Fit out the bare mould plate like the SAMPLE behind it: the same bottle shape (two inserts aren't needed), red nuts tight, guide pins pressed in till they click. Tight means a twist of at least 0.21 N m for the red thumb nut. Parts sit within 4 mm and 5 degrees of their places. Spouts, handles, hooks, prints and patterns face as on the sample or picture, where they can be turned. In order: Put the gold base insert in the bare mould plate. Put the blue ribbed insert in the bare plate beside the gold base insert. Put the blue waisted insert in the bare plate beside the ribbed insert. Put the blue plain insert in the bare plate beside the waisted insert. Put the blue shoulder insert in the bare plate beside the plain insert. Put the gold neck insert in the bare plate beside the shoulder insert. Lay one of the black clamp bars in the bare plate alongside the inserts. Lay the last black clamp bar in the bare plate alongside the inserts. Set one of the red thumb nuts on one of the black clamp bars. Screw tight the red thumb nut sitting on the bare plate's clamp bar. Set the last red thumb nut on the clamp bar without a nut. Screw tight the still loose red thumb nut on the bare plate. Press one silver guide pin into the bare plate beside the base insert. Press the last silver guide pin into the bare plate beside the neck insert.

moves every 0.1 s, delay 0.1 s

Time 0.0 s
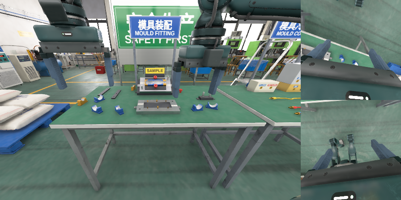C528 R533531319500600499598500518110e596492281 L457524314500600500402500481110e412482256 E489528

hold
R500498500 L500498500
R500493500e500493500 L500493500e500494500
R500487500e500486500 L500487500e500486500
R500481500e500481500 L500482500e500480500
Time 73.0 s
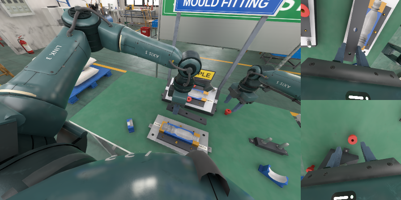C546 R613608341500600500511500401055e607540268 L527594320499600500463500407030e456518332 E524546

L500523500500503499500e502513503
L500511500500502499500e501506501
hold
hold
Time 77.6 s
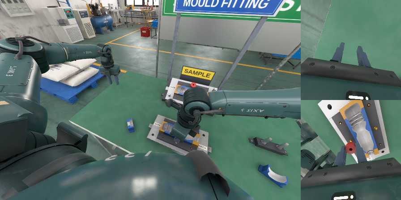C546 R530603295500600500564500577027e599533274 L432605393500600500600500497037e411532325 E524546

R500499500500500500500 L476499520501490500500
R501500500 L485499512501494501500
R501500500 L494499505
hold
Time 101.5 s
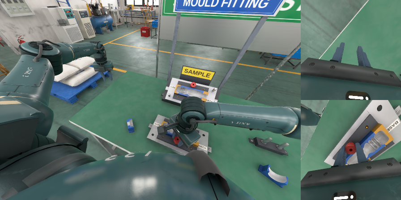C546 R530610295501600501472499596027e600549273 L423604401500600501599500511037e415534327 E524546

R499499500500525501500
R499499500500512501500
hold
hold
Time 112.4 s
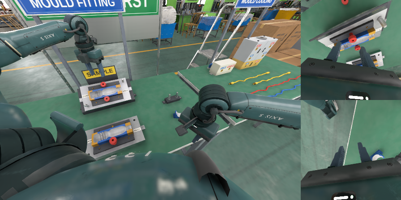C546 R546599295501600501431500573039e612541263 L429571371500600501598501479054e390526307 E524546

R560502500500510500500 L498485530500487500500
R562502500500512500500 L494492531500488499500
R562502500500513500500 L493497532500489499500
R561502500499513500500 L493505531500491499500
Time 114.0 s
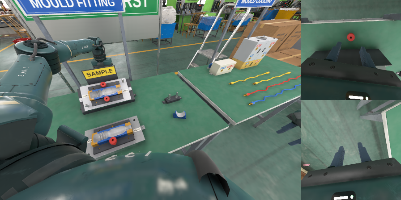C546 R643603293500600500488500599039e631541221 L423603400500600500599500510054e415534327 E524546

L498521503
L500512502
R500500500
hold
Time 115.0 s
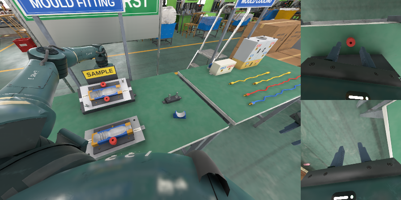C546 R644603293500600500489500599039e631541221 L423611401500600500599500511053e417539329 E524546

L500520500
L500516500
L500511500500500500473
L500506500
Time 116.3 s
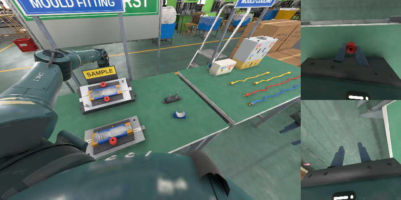C546 R644603293500600500489500599039e631541221 L425610402500600500599500512027e419538329 E524546

L517470505499497499500
L518471505500497498500
L518471504500497498500
L518471503500497499500
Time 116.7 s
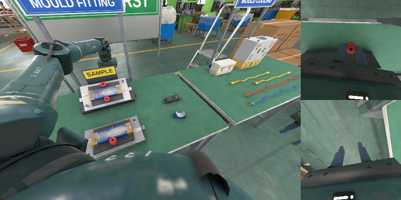C546 R644603293500600500489500599039e631541221 L432597404502600499599498517027e423533330 E524546

L519472502500496499500
L520473501500496499500
L521473500500496499500
L522475497499496499500
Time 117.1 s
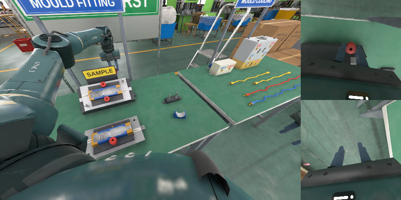C546 R644603293500600500489500599039e631541221 L441585405504600500597496523027e427528331 E524546

L524477494499496499500
L525479490500496499500
L525482487500495500500e495484495
L525488483499495500500
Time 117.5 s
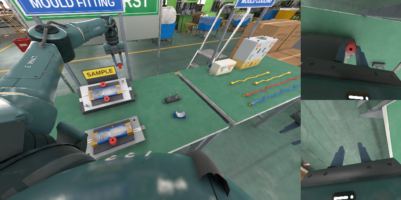C546 R644603293500600500489500599039e631541221 L451575402505600500596496529027e426522330 E524546

L526494480499495500500
L524500478500495500500
L523503476500495500500
L523506475500495501500
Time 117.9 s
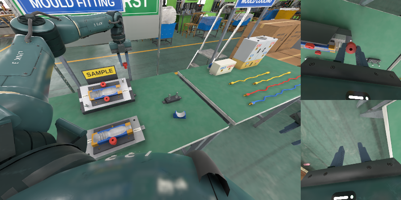C546 R644603293500600500489500599039e631541221 L462574393504600500593496536027e422519328 E524546

L523509474500495501500
L527513470500494501500
L531515464499494501500
L535514461499493501500e503496500
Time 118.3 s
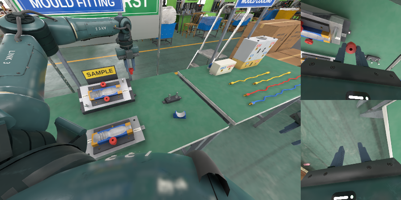C546 R644603293500600500489500599039e631541221 L473578381502600500590498544027e420518327 E524546

L537513460500493500500e508493501
L538512460500493500500
L539511461499493500500
L540510461499493500500
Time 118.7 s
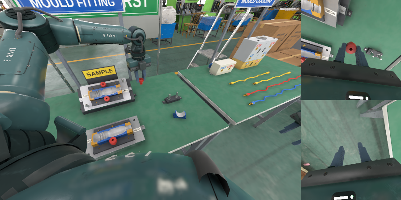C546 R644602293500600500489500599039e631541221 L489583363501600501585499553027e425516328 E524546

L539510461499493500500
L539511460500493500500
L539512460500493500500e533494505
L538512460499493501500
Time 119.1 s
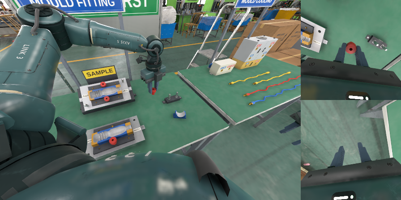C546 R644602293500600500489500599039e631541221 L506588346501600501579499561027e437514330 E524546

L538512460499492501500
L538512460500492500500
L538512461500493500500
L536511463500494500500
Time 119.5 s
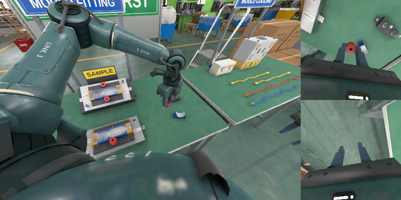C546 R644603293500600500489500599039e631541221 L523594329499600500572500570027e455514331 E524546

L533509466500494500500
L525507474500495500500
L517505483500497500500
L508502492
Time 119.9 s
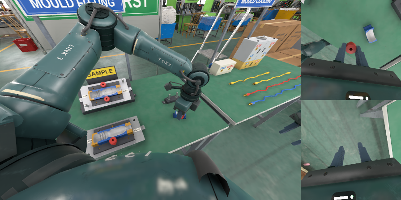C546 R644603293500600500489500599039e631541221 L535598316498600500566501575027e469515329 E524546

hold
L500500500
hold
B500500501
B500501506
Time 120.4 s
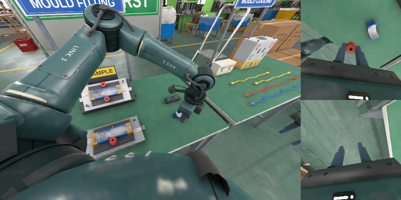C546 R644603293500600500489500599039e631541221 L537598315499600500566501576027e470515328 E524546

B500502516
B499502528
B499503539
B498504549
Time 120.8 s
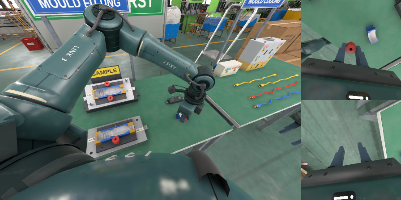C546 R644603293500600500489500599039e630541223 L537598315499600500566501576027e468515328 E524546

B498505558
B498506565
B498507571
B498507575
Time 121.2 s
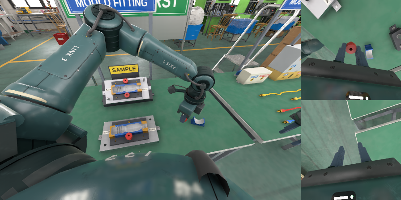C546 R644603293500600500489500599039e630541225 L537598315499600500566501576027e466515328 E524546

B498507578
B498506578
B497506577
B497507574
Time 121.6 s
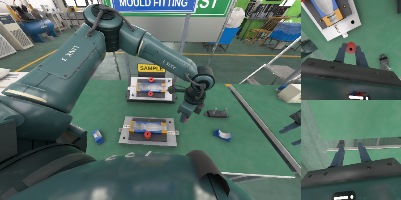C546 R644603293500600499489501599039e630541225 L537598315499600500566501576027e466515327 E524546

B498507570
B498505563
B498504555
B499504546
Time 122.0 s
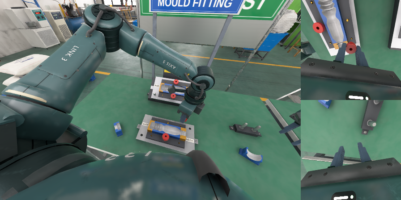C546 R644603293500600499489501599039e631541223 L537598315499600500566501576027e467515328 E524546

B500503536
B500502525
B499501513
hold
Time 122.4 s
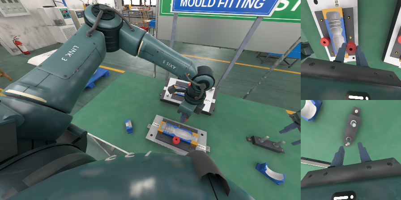C546 R644603293500600499489501599039e631541221 L537598315499600500566501575027e469515328 E524546

hold
hold
hold
hold
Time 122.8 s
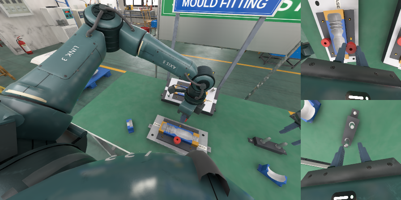C546 R644603293500600500489500599039e631541221 L537598315499600500566501576027e470515328 E524546

hold
E491500
E468500
E435500
E405500
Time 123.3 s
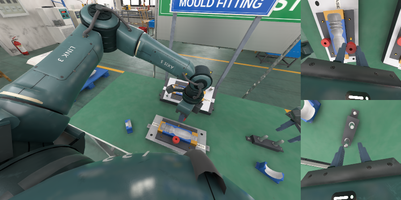C546 R640603303500600500482500598039e631541230 L531598317499600500560501580027e463515326 E520546

E388500
E391500
E412500
E446500
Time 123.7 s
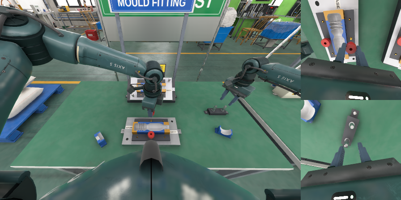C546 R593603357500600500441500581039e618541288 L489598322499600500519501598027e424515301 E494546

hold
hold
hold
hold
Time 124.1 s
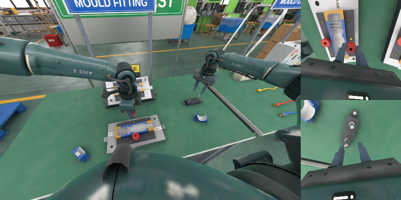C546 R575603369500600500430500572039e609541303 L477598320499600499506501600027e415515290 E486546

hold
hold
L500505500500495500500
L500511500500490500500
L499515500500488499500
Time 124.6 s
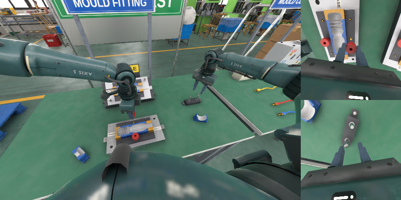C546 R575603369500600500430500572039e609541303 L477600320499600499498501600027e416515290 E486546

L499516500500487499500
L500515500500491499500
L500513500
L500510500
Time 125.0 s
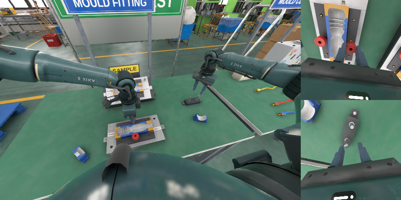C546 R575603369500600500430500572039e609541303 L477607320500600499486501599027e416519291 E486546

L500507500
L500505500
L500504500
L500503500
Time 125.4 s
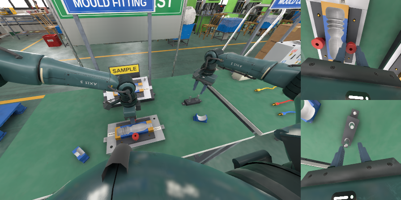C546 R575603369500600500430500572039e609541303 L476609320500600499486501599027e416520292 E486546

hold
hold
L500502500500524500500
L500502499500548500500
L500502499500558500500
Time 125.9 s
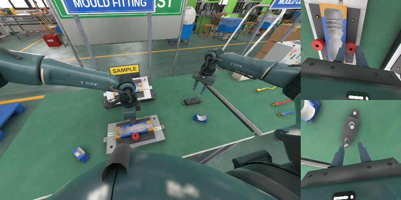C546 R575603369500600500430500572039e609541303 L476609320500600499509501600027e416521292 E486546

L500502499500559500500
L500502499501559500500
L500502499501559500500e498504500
L500502499501559501500
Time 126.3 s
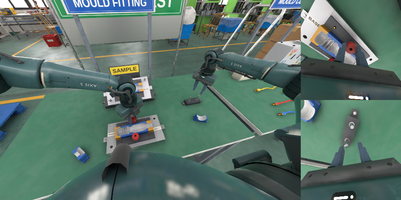C546 R575603369500600500430500572039e609541303 L476609320500600500582500558027e414524292 E486546

L500502499500560501500
L500502499500560500500
L500502499500559500500
L500502500500559501500
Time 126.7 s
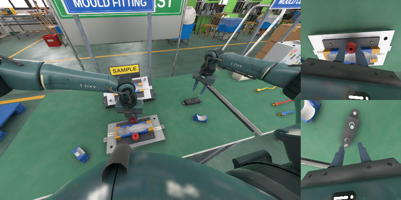C546 R575603369500600500430500572039e609541303 L476609320500600500597500474027e413526292 E486546

L500502500501559501500e499503500
L500502500501559501500
L500502500501560501500
L500502500501560500500
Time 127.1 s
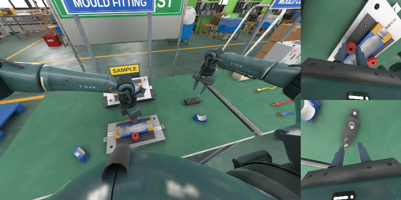C546 R575603369500600500430500572039e609541303 L476609320500600500543500410027e412528292 E486546

L500502500501559500500e499502500
L500502500501559500500
L500502500501559500500
L500502500501559500500
